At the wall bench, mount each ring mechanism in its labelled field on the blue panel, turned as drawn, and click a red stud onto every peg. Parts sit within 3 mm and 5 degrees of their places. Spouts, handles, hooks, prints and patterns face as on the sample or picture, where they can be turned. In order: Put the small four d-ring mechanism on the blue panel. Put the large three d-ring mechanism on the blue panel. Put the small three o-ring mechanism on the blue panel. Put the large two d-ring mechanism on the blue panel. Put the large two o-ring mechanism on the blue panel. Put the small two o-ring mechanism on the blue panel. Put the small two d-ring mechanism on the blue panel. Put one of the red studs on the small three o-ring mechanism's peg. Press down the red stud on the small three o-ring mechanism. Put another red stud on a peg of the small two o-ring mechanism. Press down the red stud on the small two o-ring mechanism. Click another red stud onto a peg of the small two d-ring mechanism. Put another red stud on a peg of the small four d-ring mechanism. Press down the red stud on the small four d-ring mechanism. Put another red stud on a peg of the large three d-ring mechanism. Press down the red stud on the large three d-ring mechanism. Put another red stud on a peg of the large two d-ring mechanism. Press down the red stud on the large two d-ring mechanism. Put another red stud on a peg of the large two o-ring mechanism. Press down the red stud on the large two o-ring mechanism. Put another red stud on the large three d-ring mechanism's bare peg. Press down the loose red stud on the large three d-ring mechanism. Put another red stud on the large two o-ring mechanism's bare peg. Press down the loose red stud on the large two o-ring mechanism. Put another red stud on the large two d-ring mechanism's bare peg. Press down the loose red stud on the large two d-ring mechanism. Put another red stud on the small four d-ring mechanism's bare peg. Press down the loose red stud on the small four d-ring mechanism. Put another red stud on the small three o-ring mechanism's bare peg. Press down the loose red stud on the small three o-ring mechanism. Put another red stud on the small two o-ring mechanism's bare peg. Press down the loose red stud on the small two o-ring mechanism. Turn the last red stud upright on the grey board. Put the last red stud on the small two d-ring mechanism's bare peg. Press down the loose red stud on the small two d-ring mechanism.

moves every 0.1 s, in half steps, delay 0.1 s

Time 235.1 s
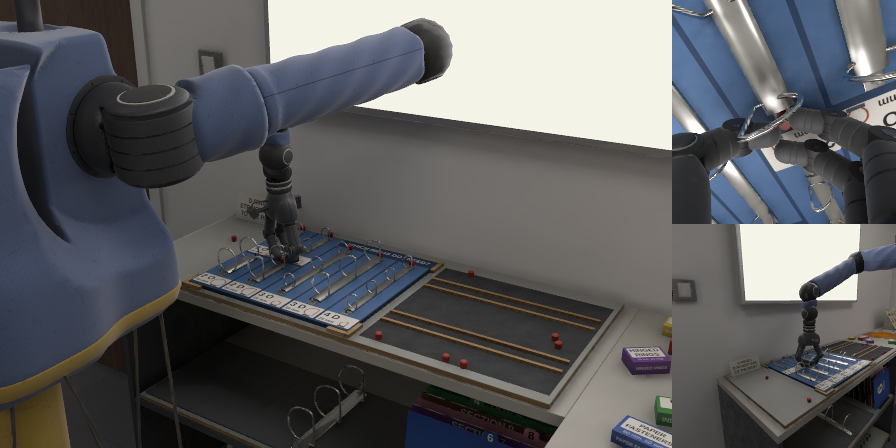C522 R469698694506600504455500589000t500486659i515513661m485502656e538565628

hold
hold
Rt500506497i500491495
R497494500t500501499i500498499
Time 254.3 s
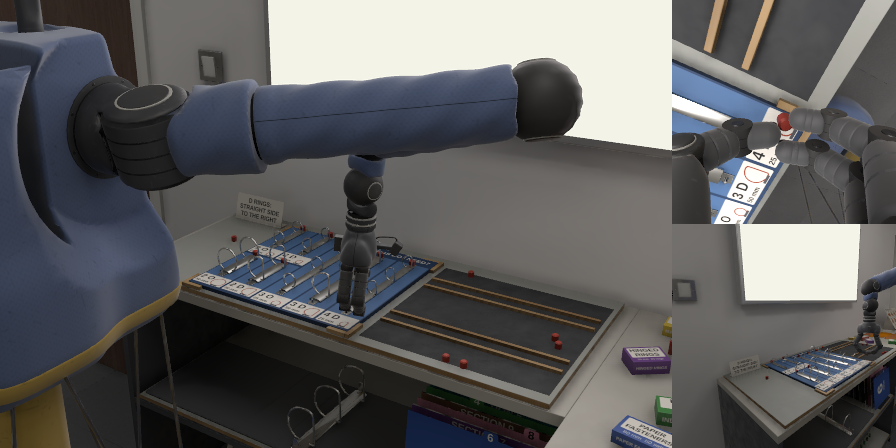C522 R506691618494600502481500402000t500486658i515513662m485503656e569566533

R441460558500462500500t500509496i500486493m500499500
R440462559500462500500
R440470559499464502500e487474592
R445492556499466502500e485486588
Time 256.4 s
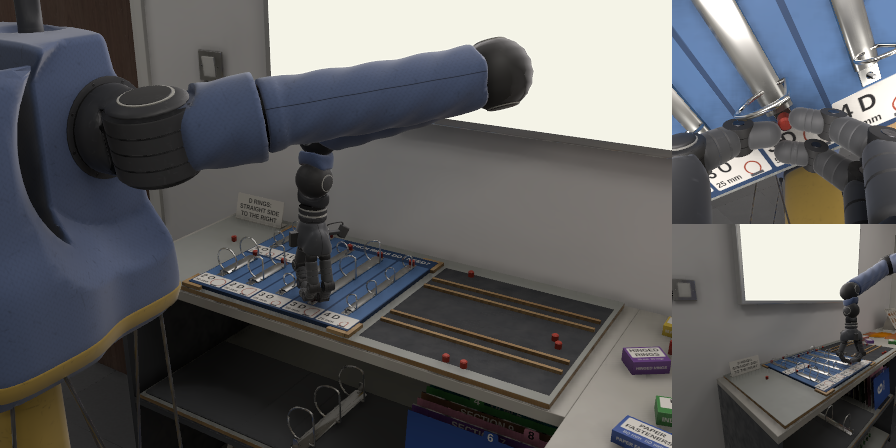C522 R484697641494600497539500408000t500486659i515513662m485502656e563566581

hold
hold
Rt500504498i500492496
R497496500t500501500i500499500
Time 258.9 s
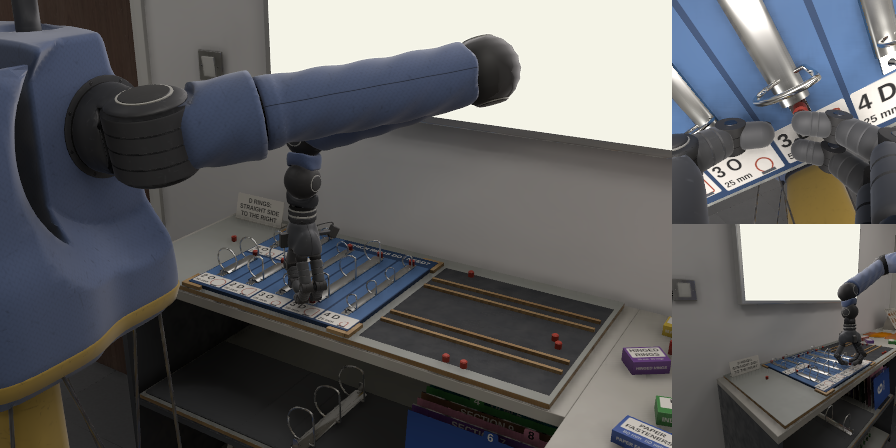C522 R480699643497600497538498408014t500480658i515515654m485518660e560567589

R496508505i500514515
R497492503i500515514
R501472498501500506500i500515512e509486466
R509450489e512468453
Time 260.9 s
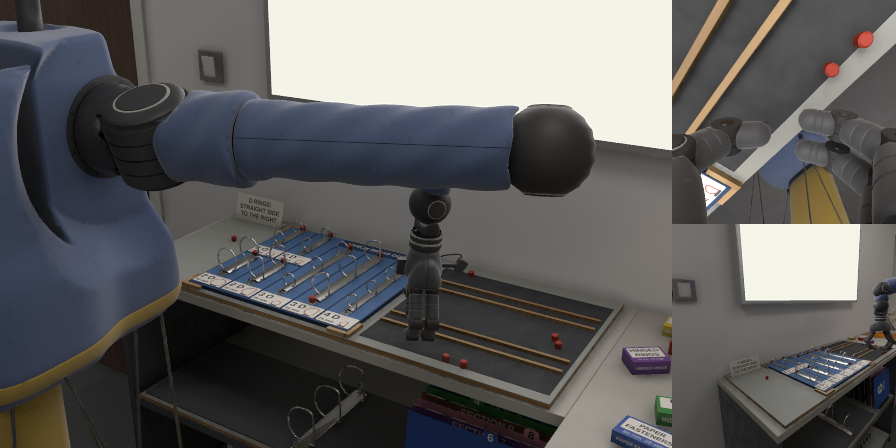C522 R538694592493600500504501400022t500477658i515522661m485522660e561574491

R538510466498506499500
R523508478
R510502490500502497500
hold
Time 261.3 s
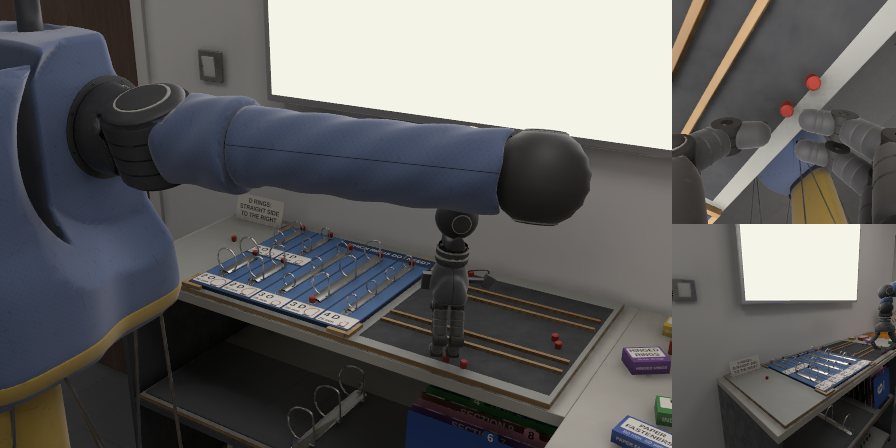C522 R548697583493600500499500400022t500477658i515522661m485522660e557578481

hold
R496506499t500503500i500495499m500496500
R496514499m500495500
R497516500t500504500i500495500m500495500
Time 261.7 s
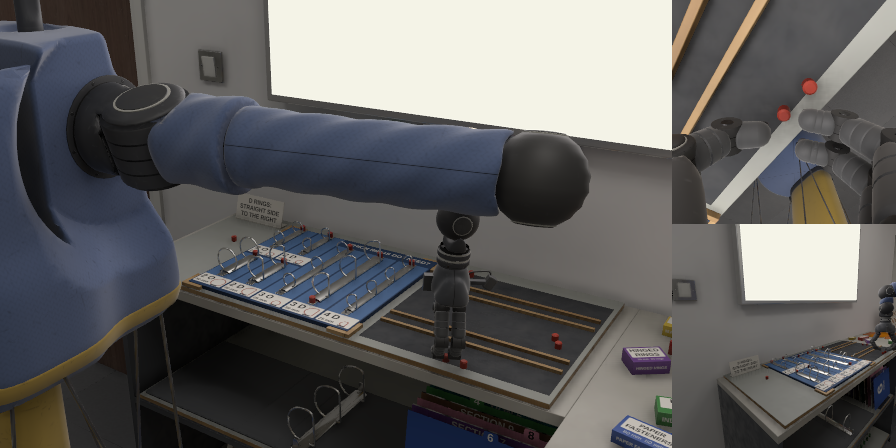C522 R548698583493600500498500400021t500477658i515521660m485521660e557578481

R497514500t500504500i500495500m500495500
R497510500i500495500m500495500
R497506500t500503500i500495500m500495500
R497502500t500504500i500495500m500495500
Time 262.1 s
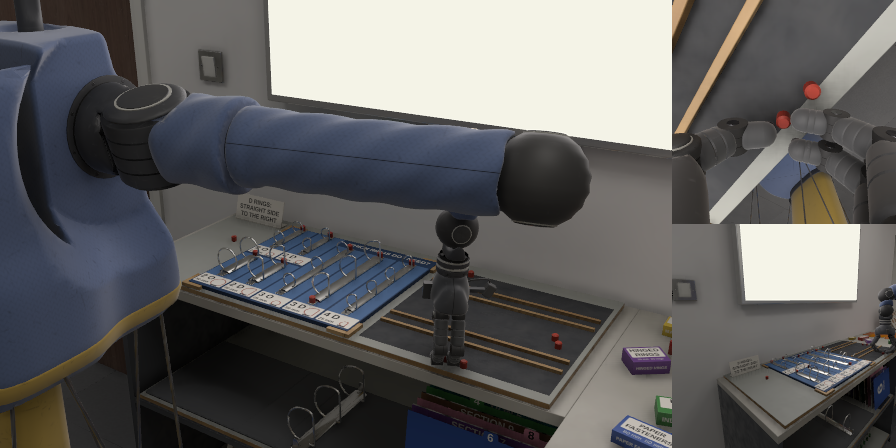C522 R548701583493600500498500400010t500482659i515514660m485514660e557579482

Rt500504500i500495500m500495500
Rt500500499i500499500m500498500
Rt500503498i500496498m500499499
Rt500506496i500494496m500497497
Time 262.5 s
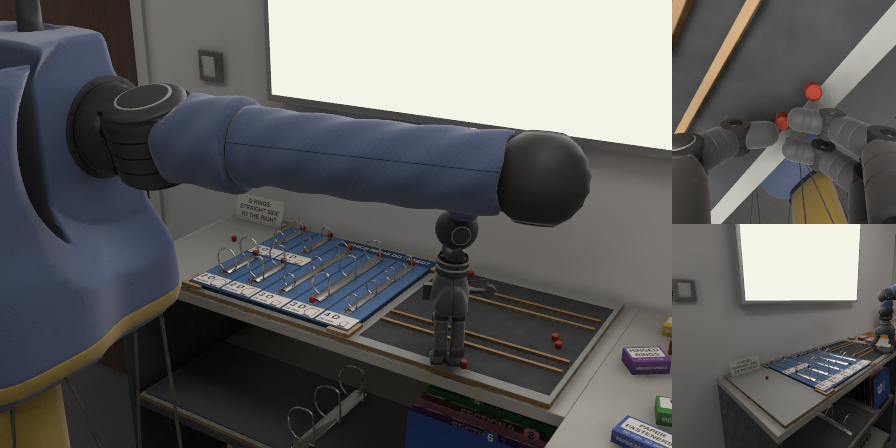C522 R548702583494600500498500400004t500484659i515512661m485509660e557579482

Rt500509494i500492495m500495496
Rt500509495
Rt500509495i500490495m500497499
R496496499m500498500
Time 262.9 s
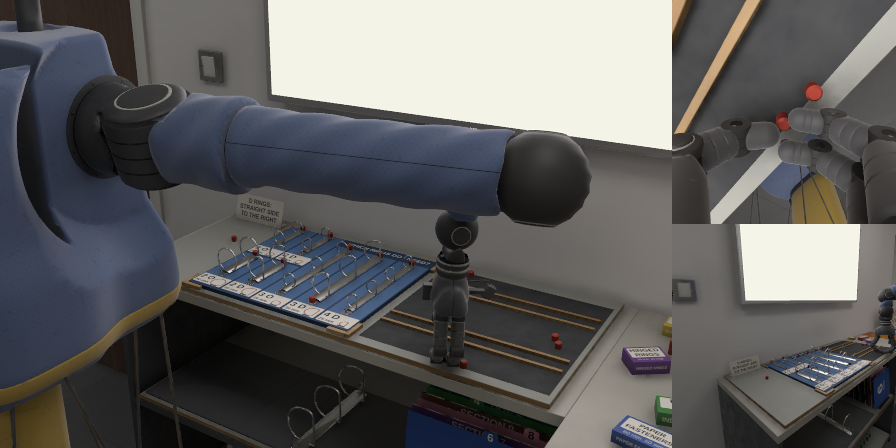C522 R548702583494600500498500400002t500485658i515513661m485505656e557579482

R487488507i500489494
R475480518500498500500t500509496i500488494
R457476535500494500500
R438476548500492500500
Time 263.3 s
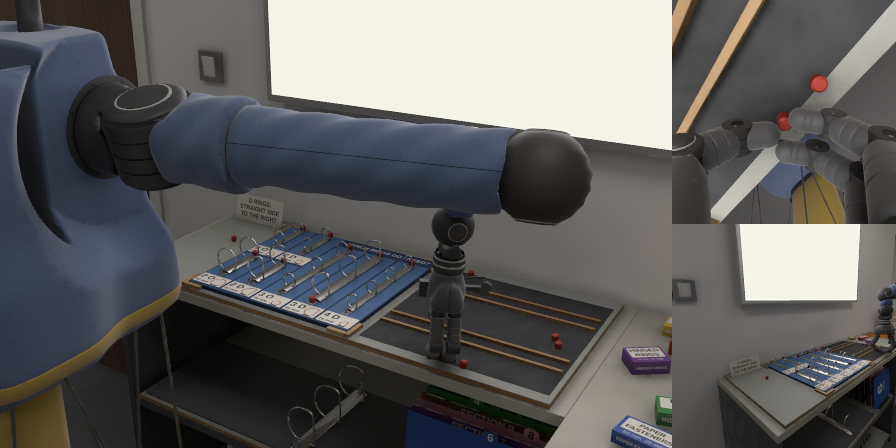C522 R545700585494600500499500400001t500485658i515513661m485503656e558578484

R426480556500490500500
R420482561500488500500
R417482564500486500500e527478597
R417484564499488502500e526474605
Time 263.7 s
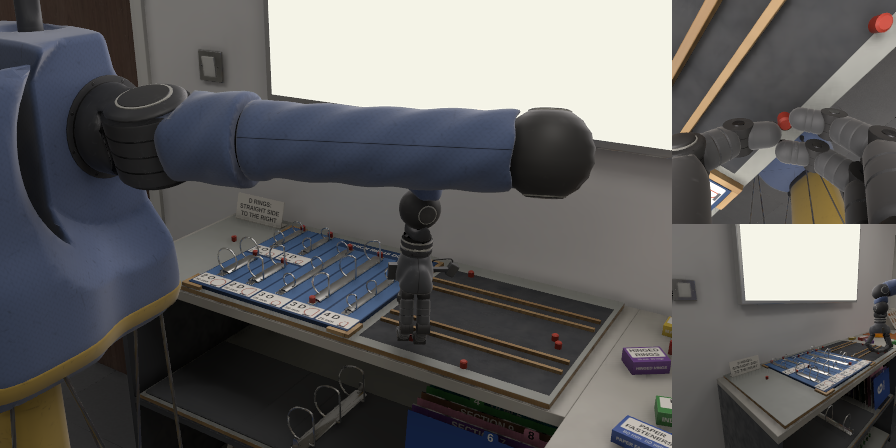C522 R531696597494600500506500400000t500486659i515514662m485503656e564575500

R417482564500488503500
R416482566502488501500i500486492m500498500
R417484564502488501500e509486610
R416484563500488500500e506482617
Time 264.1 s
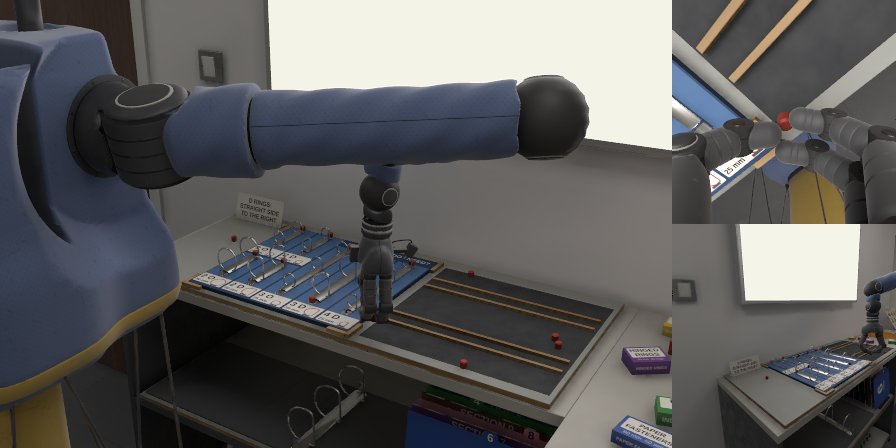C522 R513693611494600499516500401000t500486659i515514662m485503656e569570526

R417484564500488500500e500482618
R416484566502488501500
R416484566500488503500
R417484564500488503500e480490615
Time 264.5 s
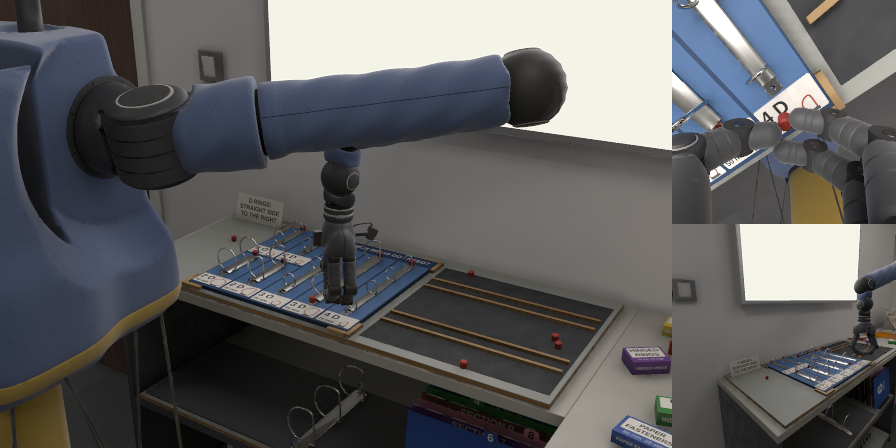C522 R495690626494600499525500403000t500486659i515514662m485502657e568566555

R417484564500488500500e476486616
R417482562500488500500e467490615
R416482563502488501500e462492608
R417484564502488501500e461494602
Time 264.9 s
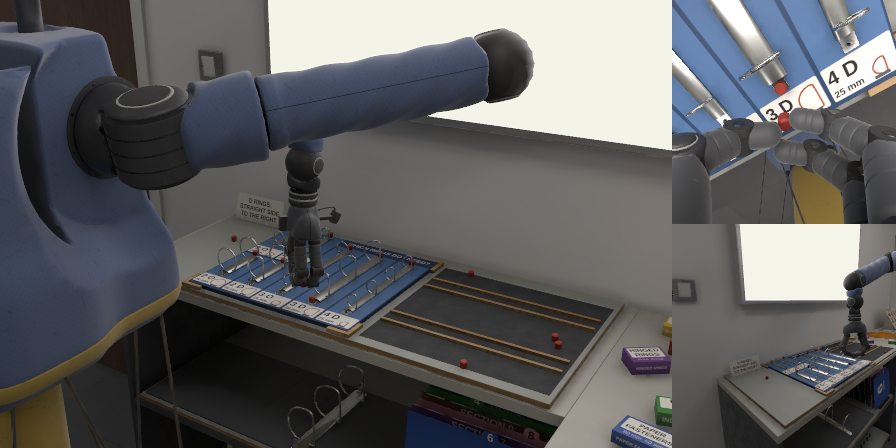C522 R477687640494600497534499406000t500486659i515514662m485502657e562562583

R419484563502488501500e457494599
R417484564500488500500e450494601
R417484564500486500500e446494595
R417486564502486501500e445494587
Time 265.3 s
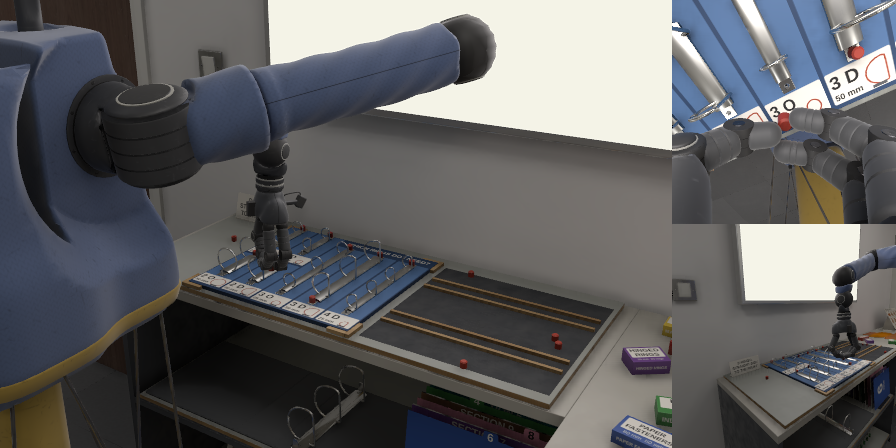C522 R459684654494600497542499409000t500486659i515514662m485502657e551560608

R417486564502488501500e439494585
R419490563502488501500
R421502560502488501500t500508496i500485491
R428518555502490501500
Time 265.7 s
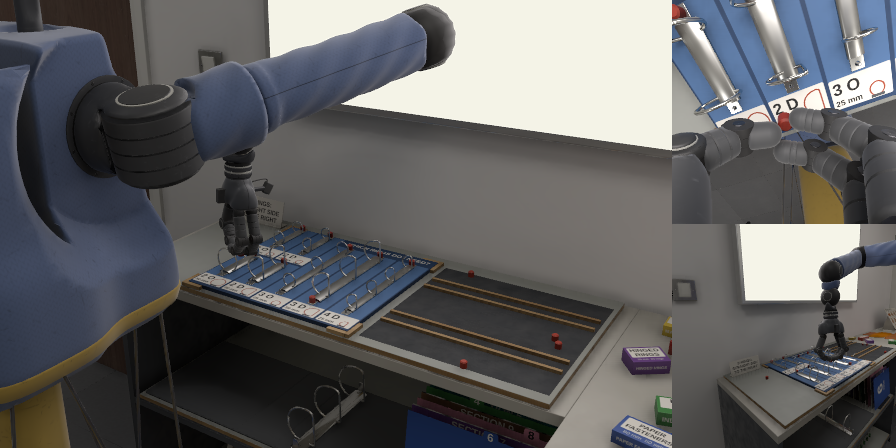C522 R441681668495600496551500414000t500486659i515514662m485502657e537558628

R446536541500492500500
R467546525501492498500
R484542510e489528517
R493528502e499520504
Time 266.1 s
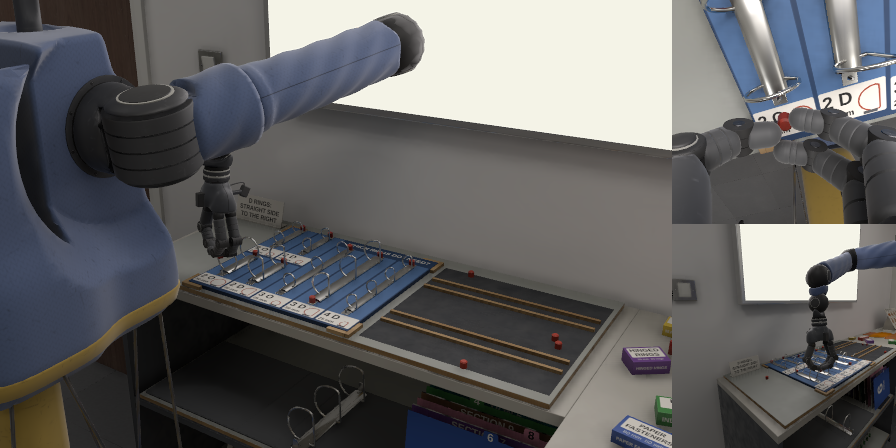C522 R430689678495600495557499418000t500486659i515513662m485502657e526564641

R497514500e507514498
Re504508498
hold
hold
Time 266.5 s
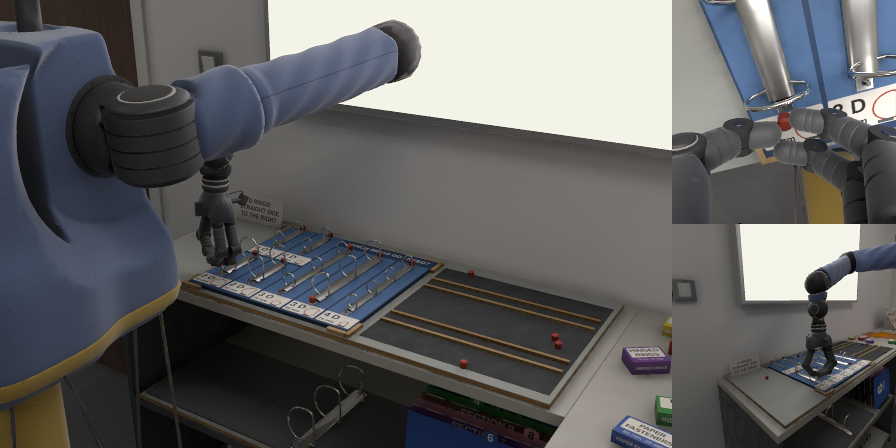C522 R429693678495600496557500418000t500486659i515513662m485502657e525567643

R498500499
R500502500
R500506503
R500508503
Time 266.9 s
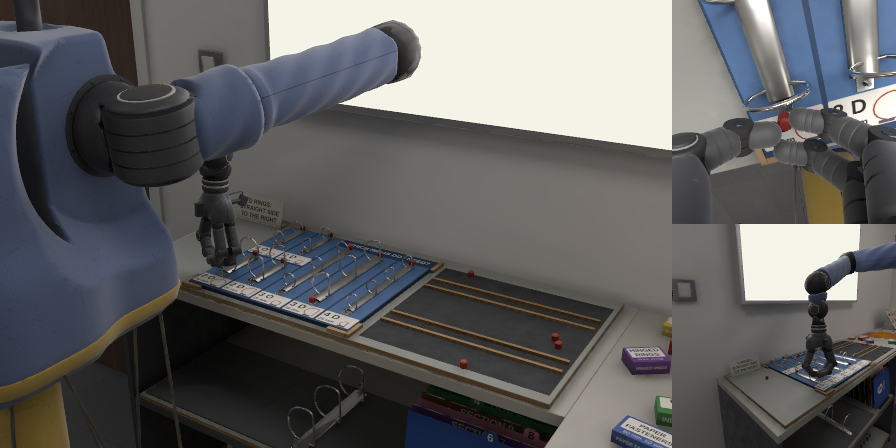C522 R429693678495600496557500418000t500486659i515513662m485502657e525567642

R500508503
R500508503
R500506503
hold
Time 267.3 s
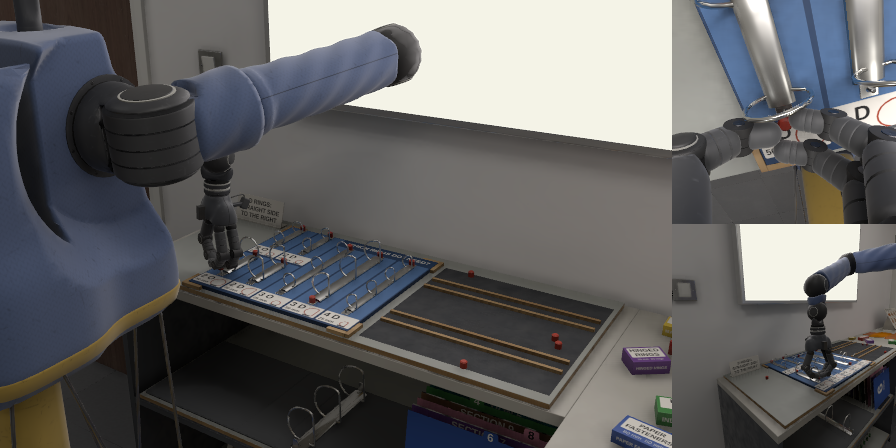C522 R430696679495600496557500418000t500486659i515513662m485502657e525569643

R498502499
R497506497
R496508499
R497508500
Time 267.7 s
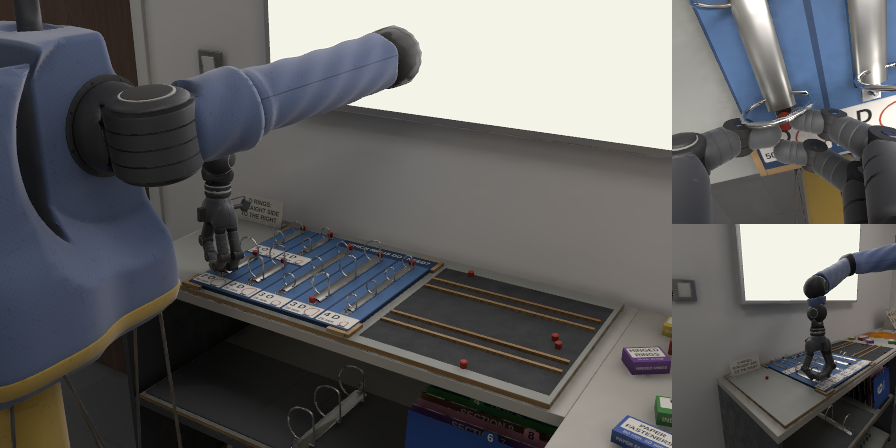C522 R430697679495600496557500418000t500486659i515513662m485502657e525570643

R498508499
hold
R497498500
hold
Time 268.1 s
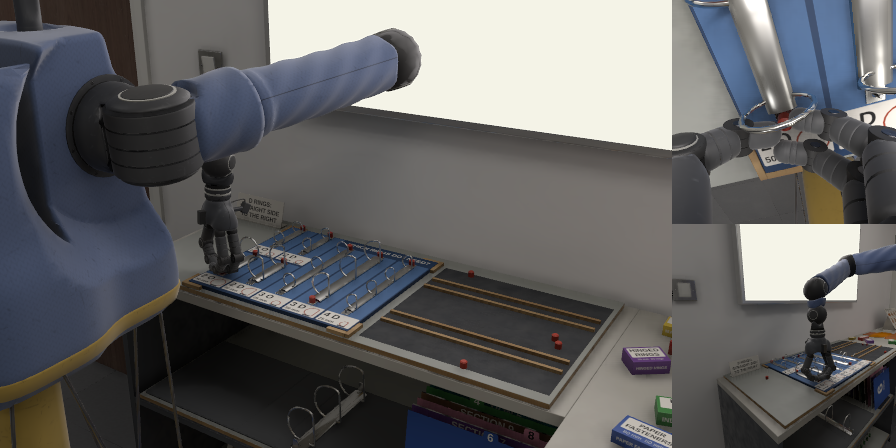C522 R430698679495600496557500418000t500486659i515513662m485502657e525571643

Rt500507496i500484490
hold
hold
hold
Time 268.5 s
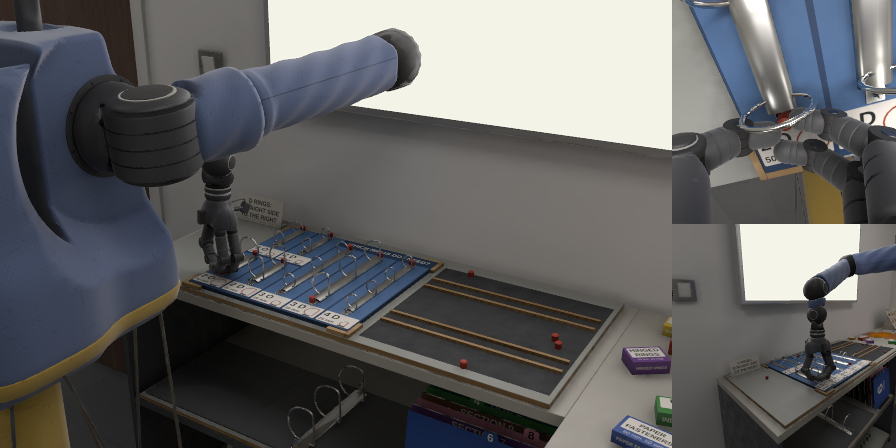C522 R430698679495600496557500418000t500486659i515513662m485502657e525571643

R497498497t500506497i500488493
R497494497t500502499i500496498
R497490500t500499500i500501500m500501500
R496486499t500498500i500502500m500502500
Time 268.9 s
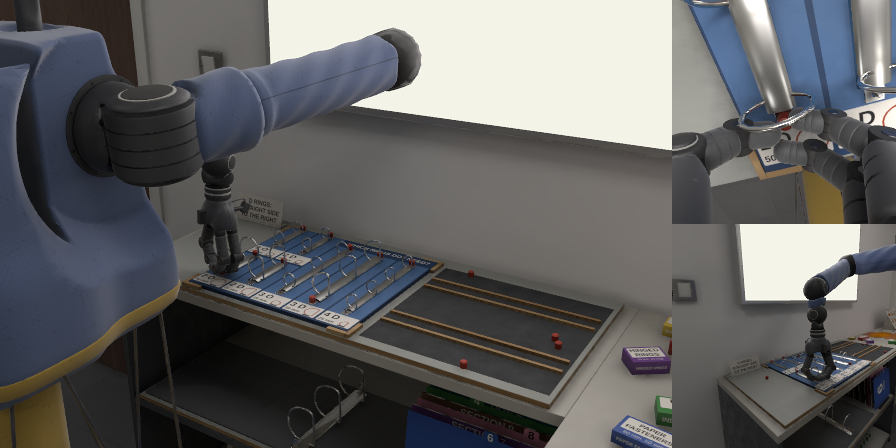C522 R430698679495600496557500418000t500486660i515513662m485502657e525571643

R489486501t500496500i500504500m500504500
R481490508t500493499i500507499m500511501
R476496511t500496499i500504499m500513502
R477500510i500501499m500511503
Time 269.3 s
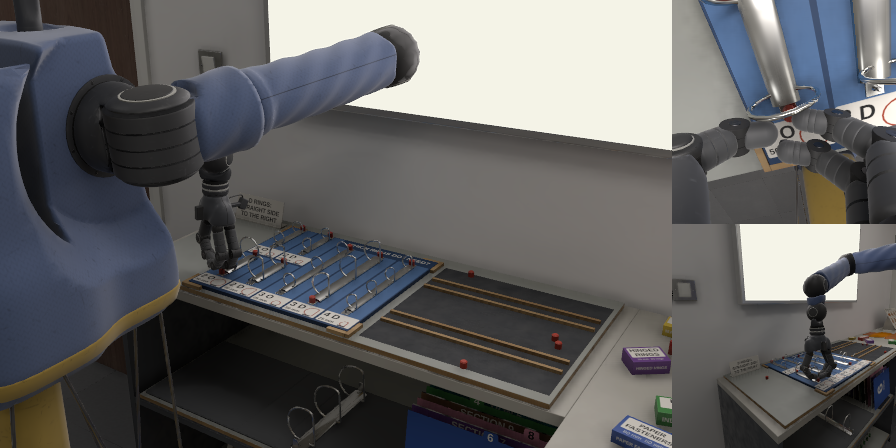C522 R428696680495600496557500418008t500482659i515517661m485506657e524569644

R483506505
R494508501
R498510499
R498512499
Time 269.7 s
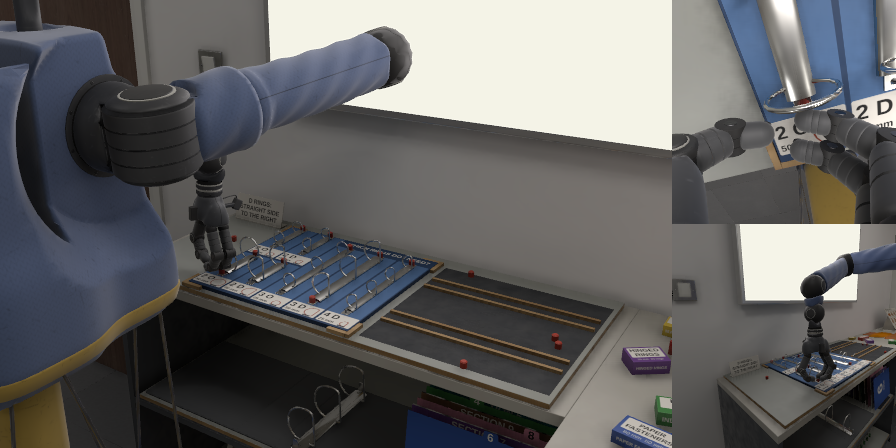C522 R425697681495600496557500418015t500480659i515518660m485517659e521571646

R498514499t500501500
R496516499
R496518499i500503505m500501501
R496522499i500504506
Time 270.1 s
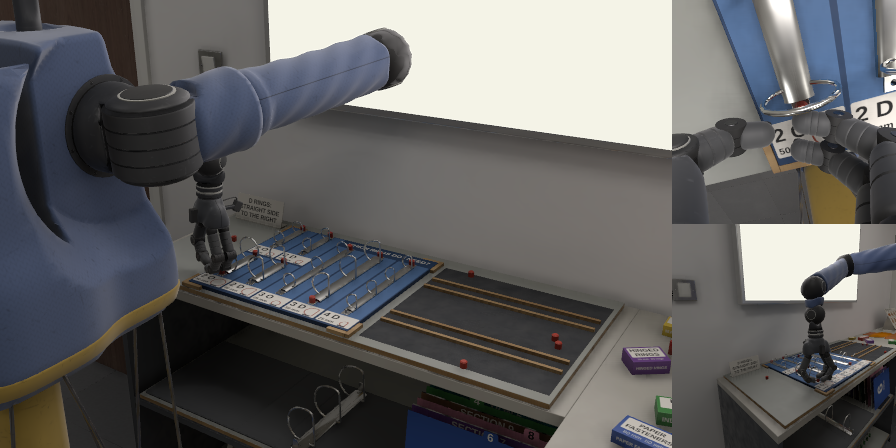C522 R425698681496600496557499418014t500480659i515516656m485517660e521571647

R496524499i500504508m500501500
R496524499i500505510
Ri500506511
Ri500507512
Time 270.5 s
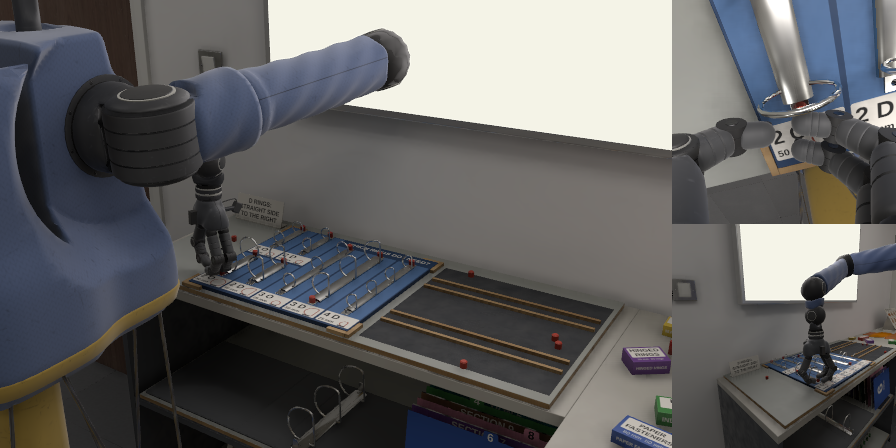C522 R426699681497600496557499418013t500481659i515515654m485518660e520572647

Ri500508513
Ri500509514
R496520502t500496500i500514515m500503500
R496508502i500515515
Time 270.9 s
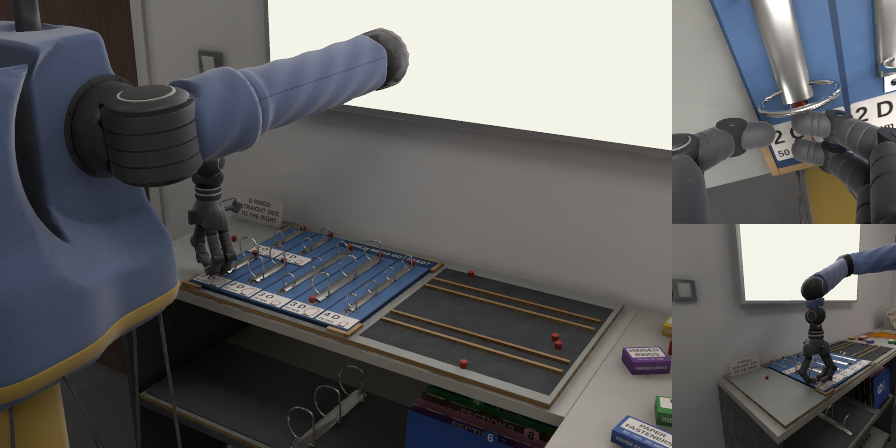C522 R426698681498600497557499418014t500481659i515515654m485518660e520572648

R497492503i500516515m500503500
R501472498i500516512
R509452489i500515509
R526440474i500507502e537456460
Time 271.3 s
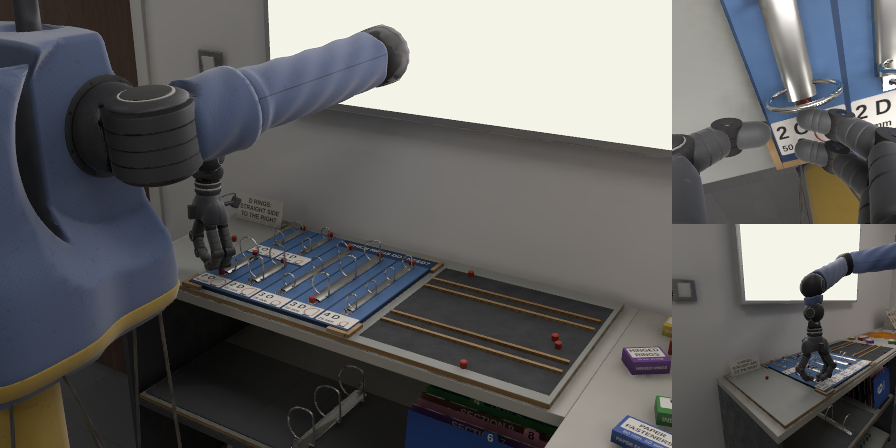C522 R425695682497600496557499418024t500477658i515525667m485521660e520569647

R543438460i500494493
R560456448500498500500i500490491
R572480440i500492493
R578498435
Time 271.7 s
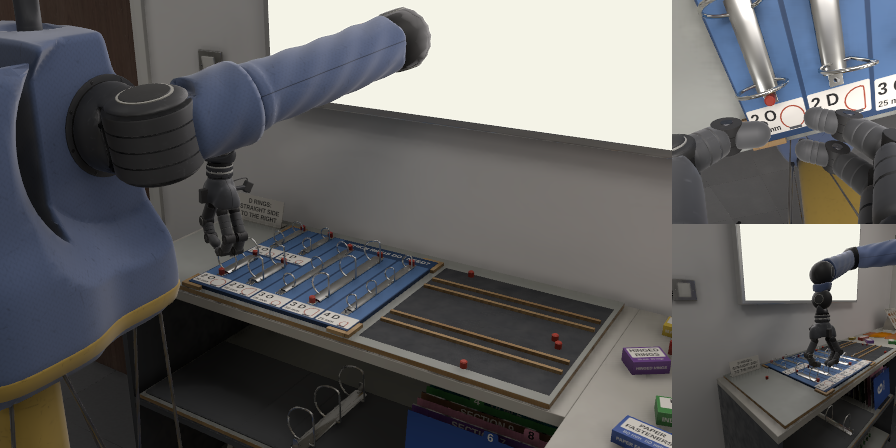C522 R435683674496600497558500418024t500477658i515525664m485522660e531560636

R578504435497498500500e573500410
R578506435e567500407
R578508435e566502402
R578508435e562506398
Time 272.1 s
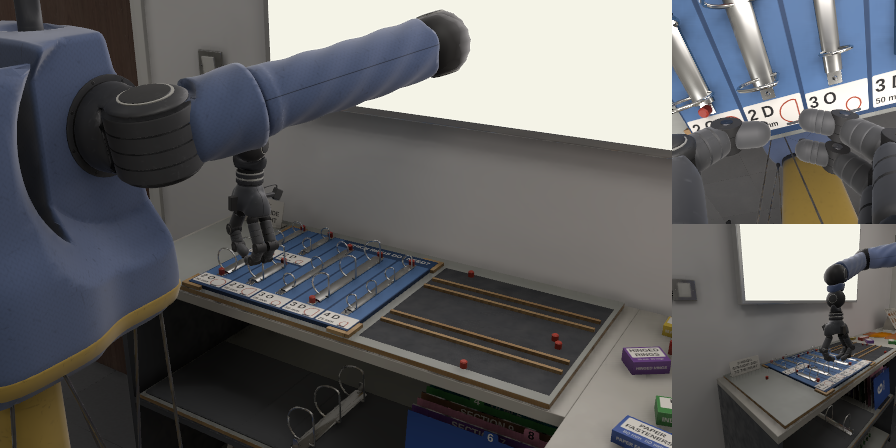C522 R453684659495600496559500419023t500477658i515522661m485522660e546560616

R580508433498498499500e559508391
R580508433e551508389
R580508433e546508386
R577508433e544510381
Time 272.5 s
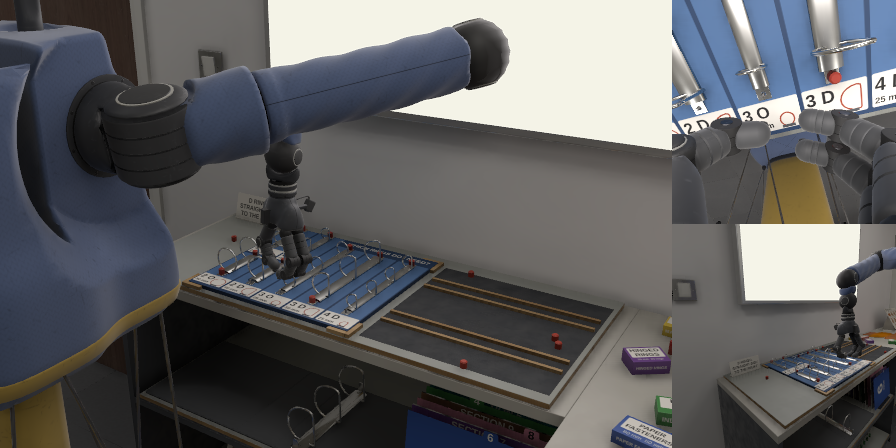C522 R471686645495600496560500420023t500477659i515522661m485522660e558561593

R578506435500498500500e538510374
R578508435e529510375
R578508435
R578506435500498497500
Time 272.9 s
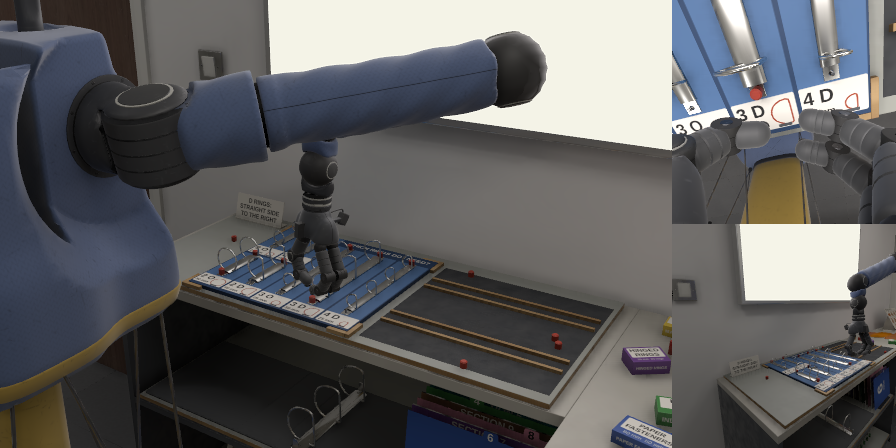C522 R489688630494600496560500420023t500477659i515522661m485522660e566563566

R577508433
R577506436e506512371
R580506436e498512375
R578506435498498499500e494516374
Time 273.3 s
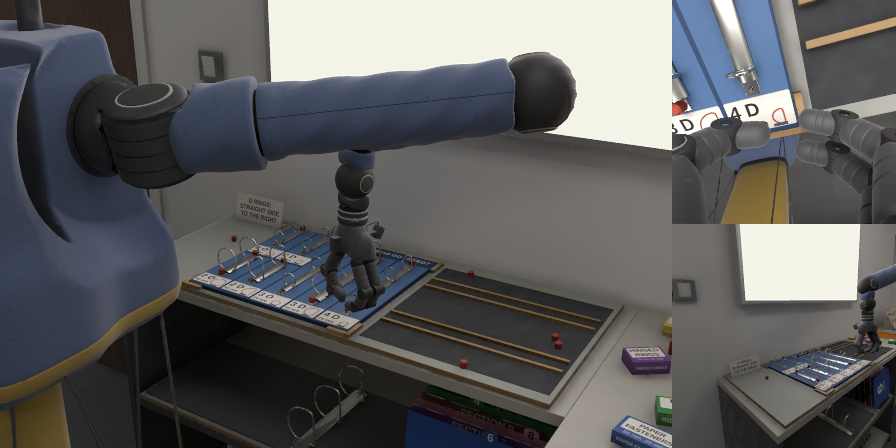C522 R507690616495600496561500421023t500477659i515522661m485522660e569566538

R578508435
R578508435
R578506435
R578506435
